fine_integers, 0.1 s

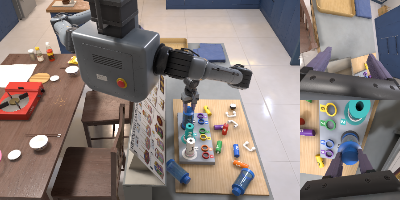R 361 -211 189, 0 0 -100, -70 71 0, 40. L 614 247 458, 55 -33 -76, 5 -90 43, 94. Base. Camera -821 -551 1304, 68 34 -65, 43 -90 -2
36078,-21073,18892,-11949,29027,-30,4036,61409,24668,45848,26048,2480,7715,9400,0,0,0

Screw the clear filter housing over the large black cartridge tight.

36188,-20991,18922,-4894,30969,80,3446,61463,24695,45893,26049,2478,7720,9400,-14,6,-1
